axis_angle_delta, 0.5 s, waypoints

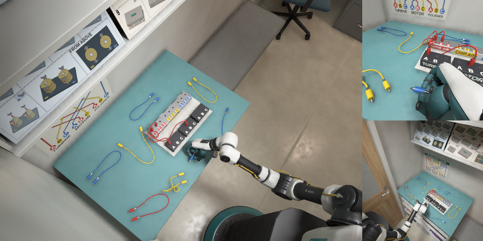R 561 -220 21, 11 52 -85, 98 -20 0, 2, tips 17 34 107, 18 58 108, 7 44 67, -10 42 60, -22 41 54. Base. Camera 513 154 1272, 13 -39 -91, -90 -43 5

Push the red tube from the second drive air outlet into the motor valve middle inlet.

position: 1.4 -0.2 -1.2; gripper: 0.0; thumb: 0.0 0.3 -0.1; index: 0.1 -0.4 -0.2; middle: 0.0 0.0 0.0; ring: 0.0 0.0 -0.1; little: 0.1 0.0 0.0
base: 0.0 0.0 0.0
